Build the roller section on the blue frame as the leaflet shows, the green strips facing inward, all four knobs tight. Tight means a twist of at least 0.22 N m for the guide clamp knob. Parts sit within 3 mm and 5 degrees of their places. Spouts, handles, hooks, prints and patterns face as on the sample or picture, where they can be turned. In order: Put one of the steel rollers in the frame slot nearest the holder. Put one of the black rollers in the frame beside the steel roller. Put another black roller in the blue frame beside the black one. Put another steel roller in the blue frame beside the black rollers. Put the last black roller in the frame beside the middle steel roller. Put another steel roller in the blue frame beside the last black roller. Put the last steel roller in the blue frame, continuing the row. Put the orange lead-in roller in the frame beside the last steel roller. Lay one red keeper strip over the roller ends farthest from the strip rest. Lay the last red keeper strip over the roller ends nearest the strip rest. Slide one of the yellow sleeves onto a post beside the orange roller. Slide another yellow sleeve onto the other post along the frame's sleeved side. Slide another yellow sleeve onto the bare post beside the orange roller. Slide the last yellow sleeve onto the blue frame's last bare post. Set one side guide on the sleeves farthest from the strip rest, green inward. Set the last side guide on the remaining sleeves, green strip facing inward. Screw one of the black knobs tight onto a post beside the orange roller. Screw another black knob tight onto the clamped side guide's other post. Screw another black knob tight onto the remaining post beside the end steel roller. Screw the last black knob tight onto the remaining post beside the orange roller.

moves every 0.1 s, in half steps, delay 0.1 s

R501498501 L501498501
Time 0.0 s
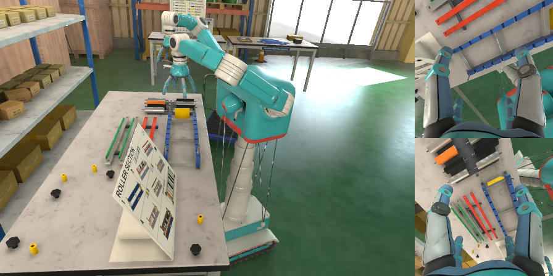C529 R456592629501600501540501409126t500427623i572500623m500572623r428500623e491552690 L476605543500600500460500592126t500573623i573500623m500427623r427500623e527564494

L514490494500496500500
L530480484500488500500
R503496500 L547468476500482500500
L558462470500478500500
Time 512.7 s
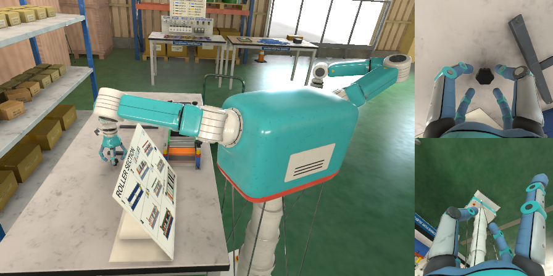C529 R640630563500600500534500406032t500477623i592500612m500523623r406500611e699561525 L406676503500600500474500597054t500534623i533500623m500466623r466500623e432584447

L500514500
hold
L501498499
Lt500496500i496500500m500504500r504500500
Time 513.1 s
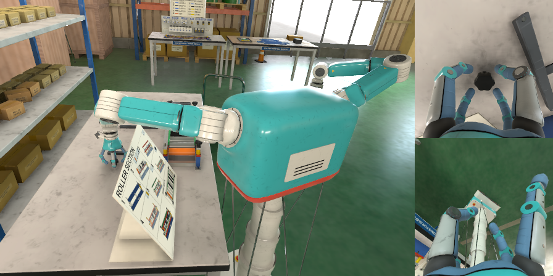C529 R640630563500600500534500406032t500477623i592500612m500523623r406500611e699561525 L406679503500600500473500596054t500534623i533500623m500466623r466500623e432587448

Lt500495500i495500500r505500500
Lt500495500i495500500m500504500
Lt500495500i495500500m500504500r505500500
Lt500495500i495500500m500504500r505500500
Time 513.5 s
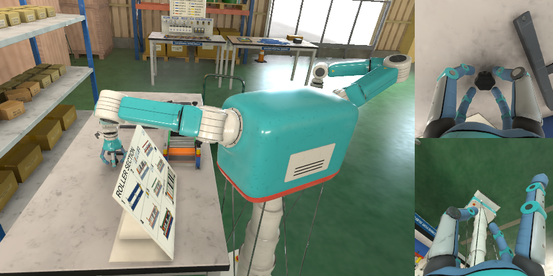C529 R640630563500600500534500406032t500477623i592500612m500523623r406500611e699561525 L406679503500600500473500596045t500529623i529500623m500470623r471500623e432587448

Lt500495500i495500500m500504500r505500500
Lt500495500i495500500m500504500r505500500
Lt500495500i495500500m500504500r505500500
Lt500495500i495500500m500504500r505500500
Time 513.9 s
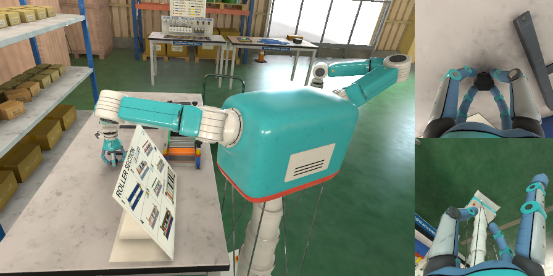C529 R640630563500600500534500406032t500477623i592500612m500523623r406500611e699561525 L406679503500600500473500596035t500523623i524500623m500474623r476500623e432587448

Lt500495500i495500500m500504500r505500500
Lt500500499i499500500m500504500r501500500
L500498500t500494497i490500496m500508497r509500496
L500498500t500483491i476500486m500522488r524500487
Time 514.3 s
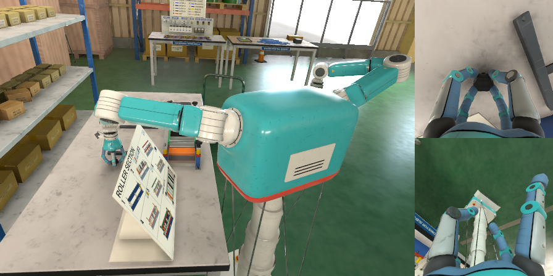C529 R640630563500600500534500406032t500477623i592500612m500523623r406500611e699561525 L406679503500600500473500596030t500521623i522500624m500477623r478500624e432587448

Lt500474484i465500475m500533477r535500476
Lt500474483i463500473m500535476r536500474
Li464500474
Lm500534477
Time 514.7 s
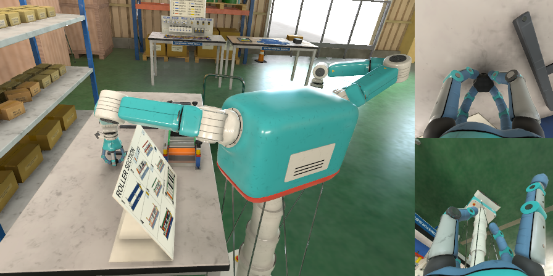C529 R640630563500600500534500406032t500477623i592500612m500523623r406500611e699561525 L406679503500600500473500596026t500519622i520500622m500479622r480500622e432587448

Lt500475484
hold
L501492499
L500468500
L500438500500498500500
L506410500500494500500
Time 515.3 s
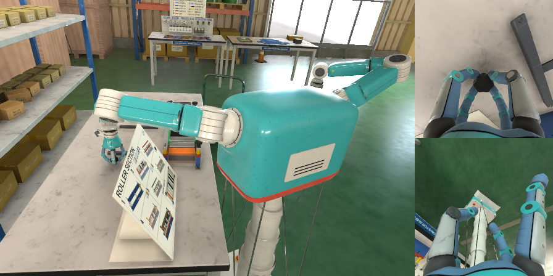C529 R640630563500600500534500406032t500477623i592500612m500523623r406500611e699561525 L406675503500600500473500596026t500519622i520500622m500479622r480500622e432585447

L514396500500490500500
L530404501500480500500
L545422503500470500500e507452479
L554438505500464500500
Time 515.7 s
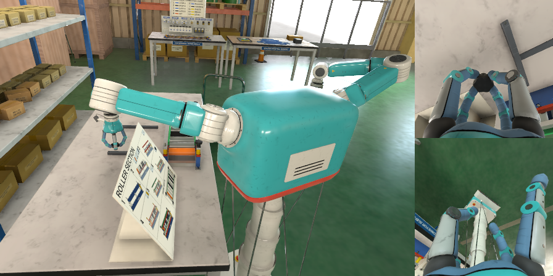C529 R640630563500600500534500406032t500477623i592500612m500523623r406500611e699561525 L410655504500600500462500593026t500519622i520500622m500479622r480500622e432575442

L554446505500462500500
L554456505500462500500
L554462505500462500500
L557470505499462499500
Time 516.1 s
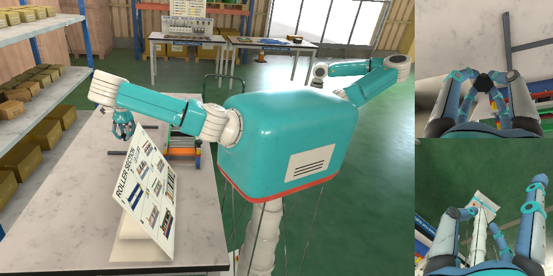C529 R640630563500600500534500406032t500477623i592500612m500523623r406500611e700561525 L422645505499600500438499579026t500519622i520500622m500479622r480500622e434568438

L558476507501462499500
L558482507500462500500
L557484505500462500500
L558488507499462499500
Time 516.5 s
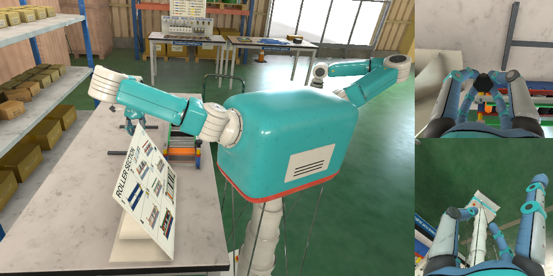C529 R640630563500600500534500406032t500477623i592500612m500523623r406500611e700561525 L434640507499600500419500559026t500519622i520500622m500479622r480500622e435565438

L558492507501462499500
L558496507501462499500
L558498507500462500500e507486521
L559498505500462500500
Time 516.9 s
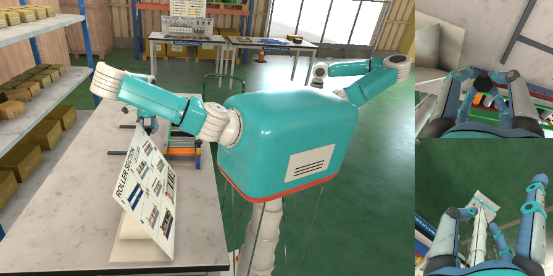C529 R640630563500600500534500406032t500477623i592500612m500523623r406500611e700561525 L447639509500600500406500534026t500519622i520500622m500479622r480500622e435563440

L561498507500462500500
L559498505499464499500
L557498505500466500500
L547498504501470499500
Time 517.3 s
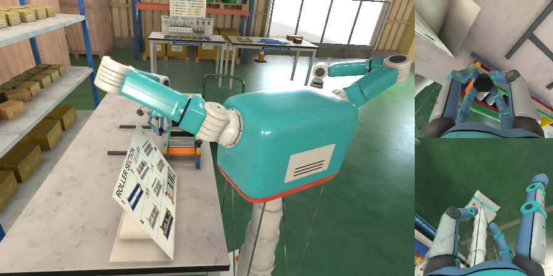C529 R640630563500600500534500406032t500477623i592500612m500523623r406500611e700561525 L459640510500600500400500508026t500519622i520500622m500479622r480500622e437560446

L535502504501476499500
L521514501500484500500
L510522501
L503516500
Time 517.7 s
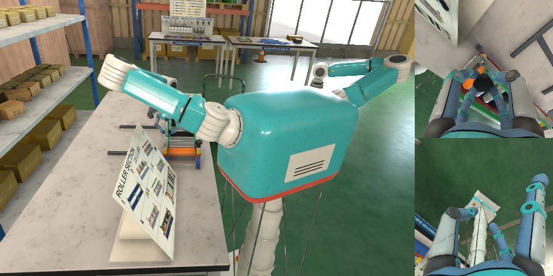C529 R640630563500600500534500406032t500477623i592500612m500523623r406500611e700561525 L465641511500600500400500493026t500519622i520500622m500479622r480500622e438560450

hold
hold
hold
L490504487
L481514476501500499500
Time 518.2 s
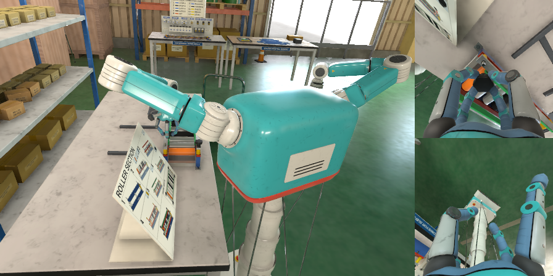C529 R640630563500600500534500406032t500477623i592500612m500523623r406500611e700561525 L466643511500600500400500492026t500519622i520500622m500479622r480500622e438561451

L483520477
L490518487
L499512499
L501506501
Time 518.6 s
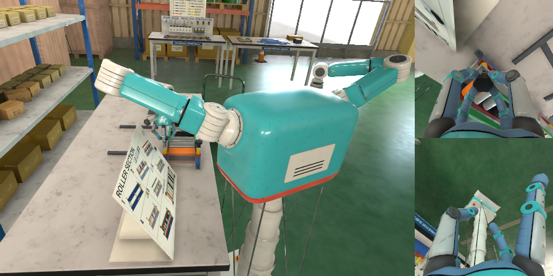C529 R640630563500600500534500406032t500477623i592500612m500523623r406500611e700561525 L463647507501600500400501492026t500519622i520500622m500479622r480500622e436563447

L501504501
L503502500
L504502501
L503504503
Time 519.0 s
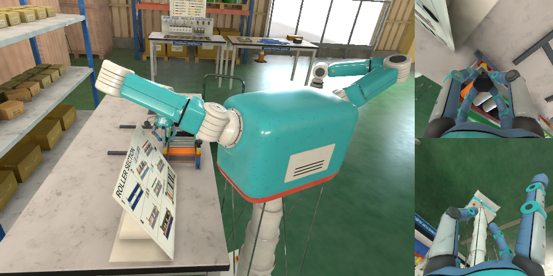C529 R640630563500600500534500406032t500477623i592500612m500523623r406500611e700561525 L463649508501600500400501492026t500519622i520500622m500479622r480500622e436564448

L501504501e503498508
L500502500
L500502497
hold
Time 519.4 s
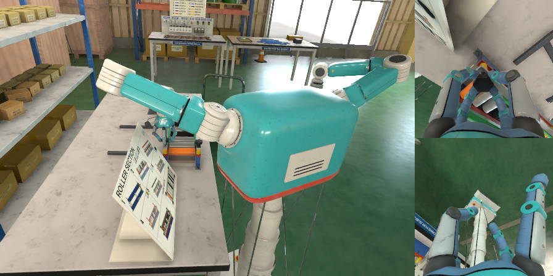C529 R640630563500600500534500406032t500477623i592500612m500523623r406500611e700561525 L463650508501600500400501492026t500519622i520500622m500479622r480500622e437563450

L500500497
hold
hold
L499498499
L499498499499502499500t500477486i466501477m500532479r534501476
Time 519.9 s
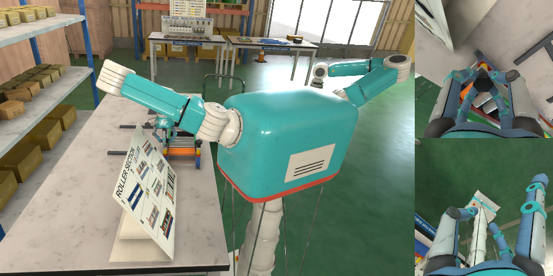C529 R640630563500600500534500406032t500477623i592500612m500523623r406500611e700561525 L463651508501600500400501492026t500518622i520500622m500479622r480500622e437564450

L500500497500514500500t500479488i469501480m500530481r531501479
L501502499500534500500t500481490i471501483m500528484r529501482
L501502499500566500500t500482490i473501484m500526485r528501483
L501502499500592500500t500482491i474501485m500525486r527501484
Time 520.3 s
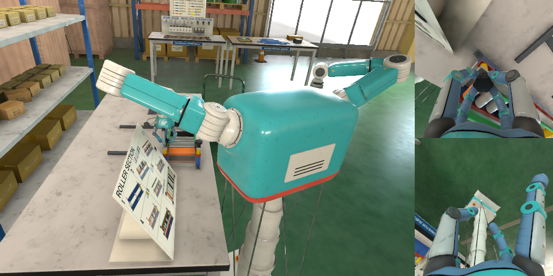C529 R640630563500600500534500406032t500477623i592500612m500523623r406500611e700561525 L463651508501600500400501504026t500519622i520500622m500479622r480500622e437564450

L500502497500606500500t500483491i475501486m500524487r526501485e499500499
L500502497500610500500t500483492i475501487m500523488r525501486
L500502497500610500500t500484492i476501487r525501486
L500502497500610500500
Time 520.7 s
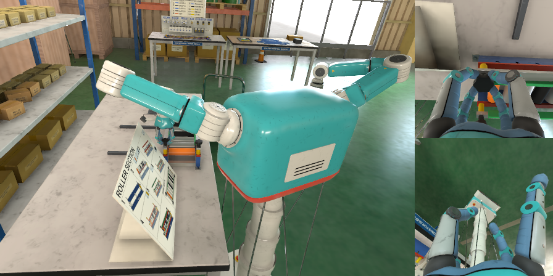C529 R640630563500600500534500406032t500477623i592500612m500523623r406500611e699561525 L463651508501600500428500569027t500519622i520500622m500479622r480500622e436565450

L500502497500610500500i476501487m500522489r524501486
L499502496500610500500i476501488r524501487e499502499
L499502496500608500500i477501488r524501487
L499502496500608500500i477501488r524501487
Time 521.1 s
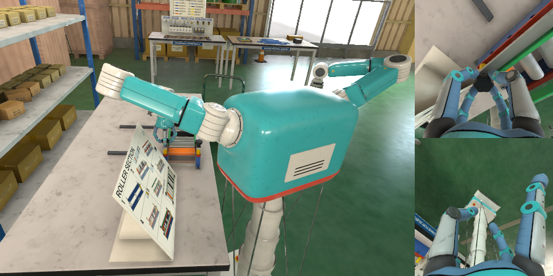C529 R640630563500600500534500406032t500477623i592500612m500523623r406500611e699561525 L464651508501600500499500600027t500519623i520500623m500479622r480500622e436566449

L499502496500610500500i477501488r524501487
L499502496500610500500i477501488r524501487e499504499
L499502496500610500500i477501488r524501487
L497502497500610500500i477501488r524501487
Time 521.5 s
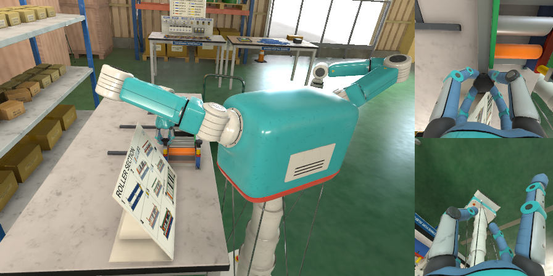C529 R640630563500600500534500406032t500477623i592500612m500523623r406500611e699561525 L464651508501600500570499571027t500519623i520500623m500479622r480500622e435567449

L497502497501610501500i477501488r524501487
L497502497501610501500t500484492i477501488r524501487e500502500
L497502497500610500500i477501488m500521489r524501487
L497500497500610500500i477502488r524502487
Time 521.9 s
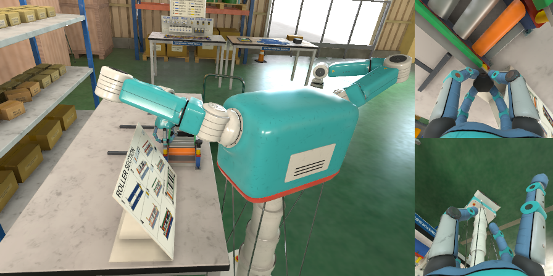C529 R640630563500600500534500406032t500477623i592500612m500523623r406500611e699561525 L464651508501600501600499499027t500519623i520500623m500479622r480500622e435568449

L497500497500610500500i477502488r524502487
L499502499501610501500i476502487r524502487e500502503
L497502500501610501500i476502487r524502487
L497500500501602501500i476502487r524502487
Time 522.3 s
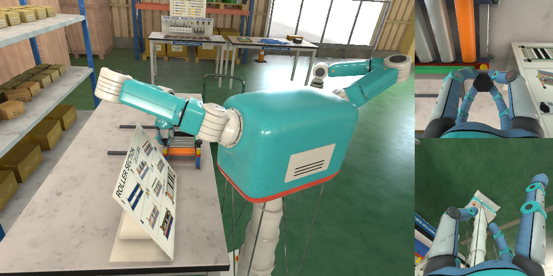C529 R640630563500600500534500406032t500477623i592500612m500523623r406500611e700561525 L464651508501600500569499428027t500519623i520500623m500479622r480500622e435569448

L497500500500564500500i476502487r524502487
L497500500500526500500i476502487r524502487
Li476502487r524502487
Li476502487r524502487
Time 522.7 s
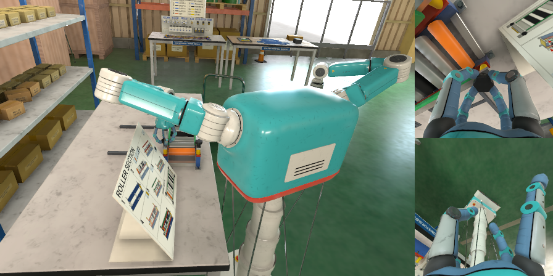C529 R640630563500600500534500406032t500477623i592500612m500523623r406500611e699561525 L464651508501600500528500404027t500519623i520500623m500479622r480500622e435569448

Lt500488494i482502491m500517492r518502491
L499500499500498500500t500496499i493501498m500506498r507501498
L499498499500496500500t500501500i501500500m500499500r499500500
L500498500500496500500t500502500i502500500m500498500r498500500
L500498500500488500500t500503500i503500500m500497500r497500500
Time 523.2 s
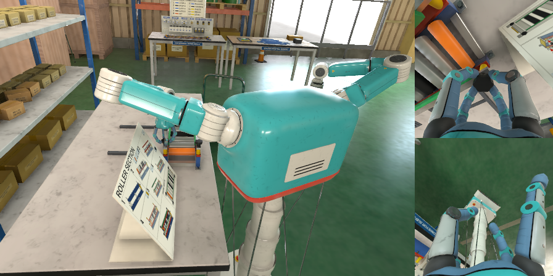C529 R640630563500600500534500406032t500477623i592500612m500523623r406500611e699561525 L464651508501600500528500404029t500520623i522500623m500477622r479500623e435569448

L500496500500452500500t500503500i503500500m500497500r497500500
L500496500500412500500t500503500r497500500e503492503
L500498500500394500500m500501500
L501498499500390500500t500502500i501500500m500501500
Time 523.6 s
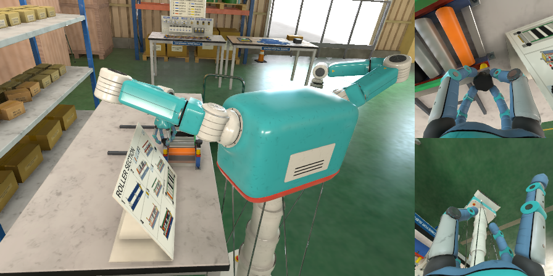C529 R640630563500600500534500406032t500477623i592500612m500523623r406500611e699561525 L463651508501600500559500419036t500524623i525500623m500474622r476500623e435568448

L500498497499390499500i501500500m500500501r499500500
L500498497499388499500r499500500e503492503
L500498500500388500500t500501500m500499500
L501496501500390500500m500499500r499500500
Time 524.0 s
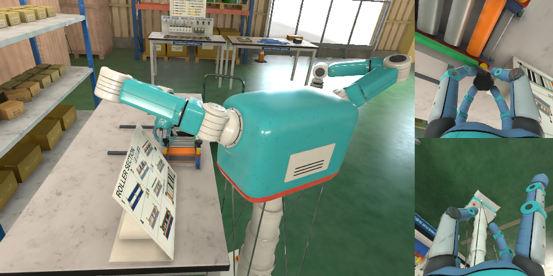C529 R640630563500600500534500406032t500477623i592500612m500523623r406500611e699561525 L463651508501600500599499487038t500526623i526500623m500474623r474500623e435568448

L501496499499390499500
L500498497499388499500e503494503
L499498499499390501500
L501498499499390501500
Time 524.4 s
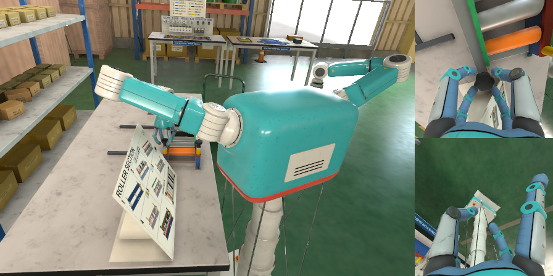C529 R640630563500600500534500406032t500477623i592500612m500523623r406500611e699561525 L463651508501600500577499564039t500526623i526500623m500474623r474500623e435567449

L501498499500388500500
L501498499500390500500e501494501
L500496500500390500500
L500496500500388500500
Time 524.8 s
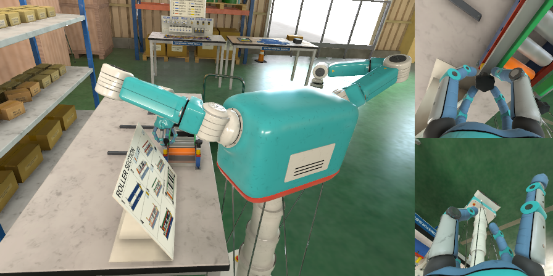C529 R640630563500600500534500406032t500477623i592500612m500523623r406500611e699561525 L463651508501600500507500600039t500527623i526500623m500474623r473500623e436566449

L501498499499388499500e503494503
L501498499499390499500
L500498500500390500500
L500498500500388500500t500496500i495500500m500504500r504500500
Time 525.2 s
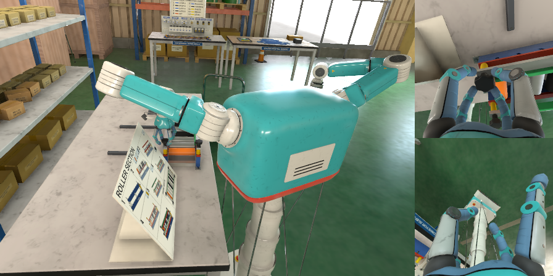C529 R640630563500600500534500406032t500477623i592500612m500523623r406500611e699561525 L464651508501600500432501573039t500527623i526500623m500474623r473500623e436565449

L500498497500388500500t500495500i494500500m500505500e504492504
L500496497500398500500t500495500r504500500
L501496499500440500500t500495500i495500500m500505500r505500500
L500498500499490499500t500497499i494500498m500505498r505500498
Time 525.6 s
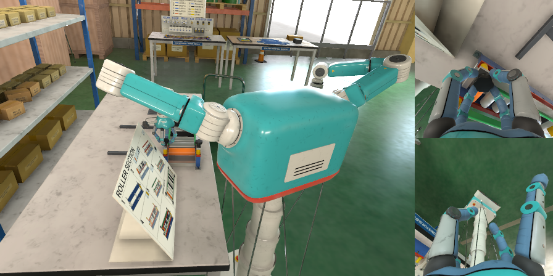C529 R640630563500600500534500406032t500477623i592500612m500523623r406500611e699561525 L463651508501600501400501503032t500522623i522500624m500477623r476500623e437563450

L500498500500546500500t500491496i485500493m500515494r514500494
L500498500500588500500t500485492i477500487m500523488r522500489
L500498500501606501500t500484492i476500486m500524487r524500488e500502500
L501496499501610501500t500490495i483500492m500517492r516500493
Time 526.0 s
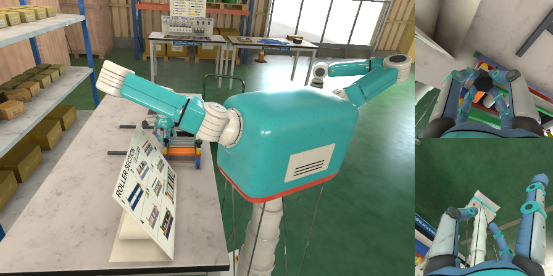C529 R640630563500600500534500406032t500477623i592500612m500523623r406500611e699561525 L463651508501600500404501527028t500520623i520500623m500478623r478500623e436564450

L501496499501612501500i484500492
L501496499500610500500m500516492
L501496499500612500500e499502499
L500496497500612500500
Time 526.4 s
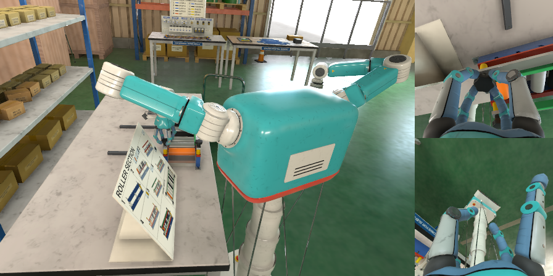C529 R640630563500600500534500406032t500477623i592500612m500523623r406500611e700561525 L463651508501600500453500588028t500521623i520500623m500479623r478500623e436565449

L500496497500612500500
L500496497501610501500t500488494i482500491m500517492r517500492
L500496497503610500500t500487494i480500490m500519491r519500491e499500496
L500496497500610500500t500485493i478500488m500521489r521500489
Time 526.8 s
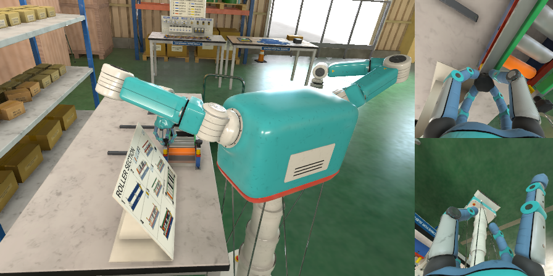C529 R640630563500600500534500406032t500477623i592500612m500523623r406500611e700561525 L463651508501600500533500595028t500521623i520500623m500479623r478500623e436567449

L500496497500612500500t500484492i477500487m500522488r522500488
L499496496501612501500
L499496496501610501500e499500496
L499494496501610501500
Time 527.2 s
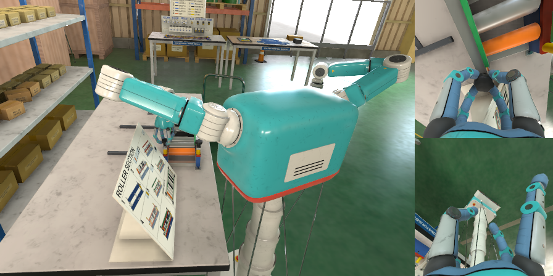C529 R640630563500600500534500406032t500477623i592500612m500523623r406500611e700561525 L464651508501600500591499541028t500520623i520500623m500479622r479500622e435568449

L499494496500612500500
L499494496500612500500
L497494497501612501500e501500501
L497494497501610501500
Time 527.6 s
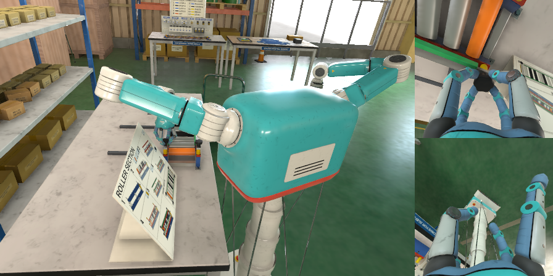C529 R640630563500600500534500406032t500477623i592500612m500523623r406500611e699561525 L464651508501600500592499462028t500520623i520500623m500479622r479500622e435568448

L497494497501610501500
L497494497500604500500
L497494497500566500500
L499494499501524501500
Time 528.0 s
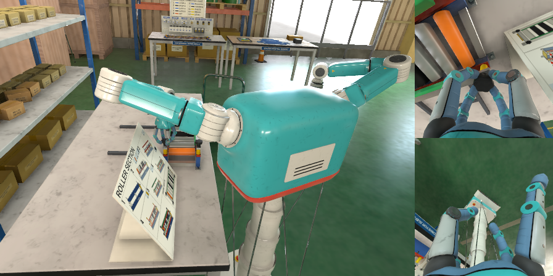C529 R640630563500600500534500406032t500477623i592500612m500523623r406500611e699561525 L464651508501600500537499407028t500520622i520500623m500479622r479500622e435569448

L499494499501504501500
hold
Lt500488494i482500491m500517492r517500492
L499494499500496500500t500496499i493500498m500506498r506500498
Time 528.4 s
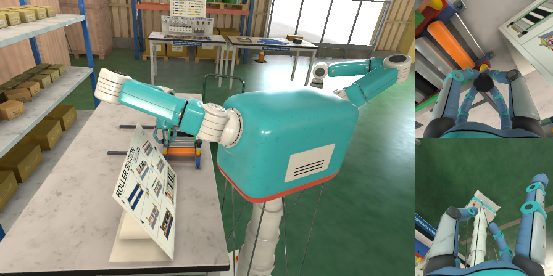C529 R640630563500600500534500406032t500477623i592500612m500523623r406500611e699561525 L464651508501600500526500404028t500520622i520500623m500479622r479500622e435569448

Lt500501500i501500500m500499500r499500500
L499496499500494500500t500502500i502500500m500498500r498500500
L499498499500486500500t500503500i503500500m500497500r497500500
L499498499500452500500t500503500r497500500e503492503
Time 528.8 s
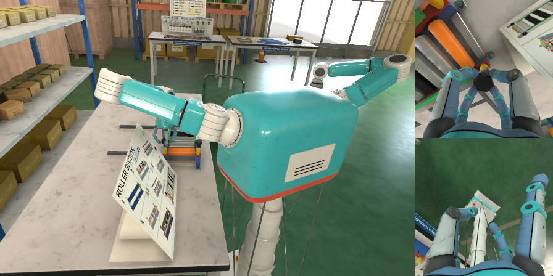C529 R640630563500600500534500406032t500477623i592500612m500523623r406500611e699561525 L464651508501600500530500405032t500523623i523500624m500476623r477500623e435569448

L499498499500414500500r499500500
L500498500500394500500i501500499
L501498499499388499500i500500499
L501498499499388499500e503494503
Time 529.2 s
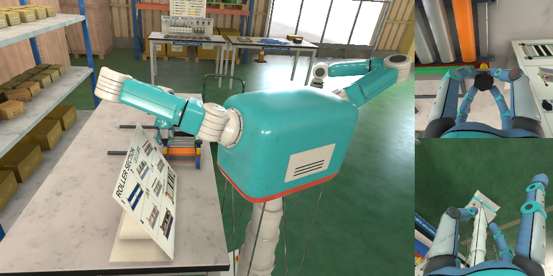C529 R640630563500600500534500406032t500477623i592500612m500523623r406500611e699561525 L463651508501600500580499440037t500525623i525500623m500475623r475500623e435568448

L501498499500388500500i502500500
L501496499499390501500t500501500m500499500r499500500
L500496500500390500500
L500498500500390500500e503494506
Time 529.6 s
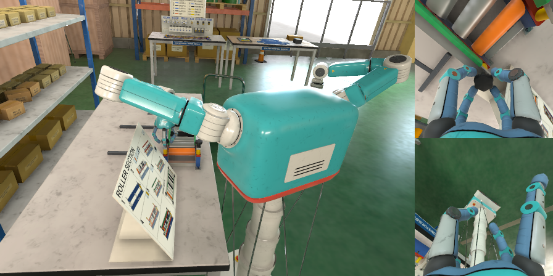C529 R640630563500600500534500406032t500477623i592500612m500523623r406500611e700561525 L464651508501600500598499518037t500526623i526500623m500474623r475500623e435568448

L501498499500388500500t500501500m500499500
L501496499500388500500r499500500
L500498497499390499500e501496501
L499498499499390499500
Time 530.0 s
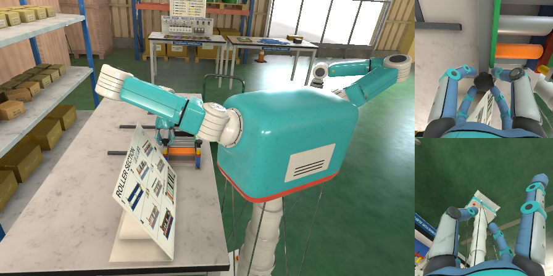C529 R640630563500600500534500406032t500477623i592500612m500523623r406500611e699561525 L464651508501600500555499584039t500527623i526500623m500474623r474500623e435567449

L500498500500390500500
L501498499500388500500
L501498499500388500500e503492503
L500496500500388500500
